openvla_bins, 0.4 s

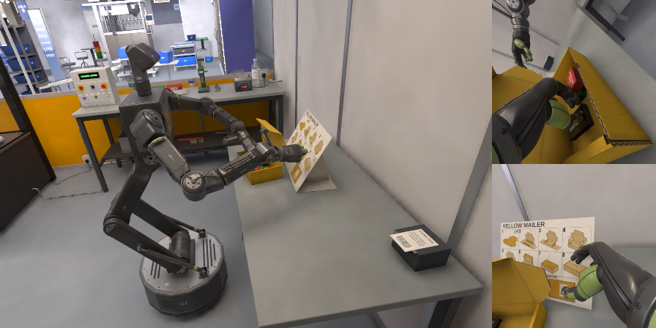R 212 -40 1248, 23 22 95, 95 -26 -17, 60, tips 15 9 124, 24 84 125, 7 84 126, -10 40 66, -22 39 60. L 55 -9 1525, 46 81 35, -22 -27 94, 13, tips 14 -33 124, 24 -61 125, 6 -61 125, -10 -40 66, -22 -39 60. Base. Camera 1530, -8 -88 -47

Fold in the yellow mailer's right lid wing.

148 125 173 128 128 128 160 128 128 128 128 128 128 128 128 128 128 128 128 128 128 128 129 128 128 128 128 128 59 128 128 128 128 128 128 128 128 128 128 128 128 128 128 128 128 128 128
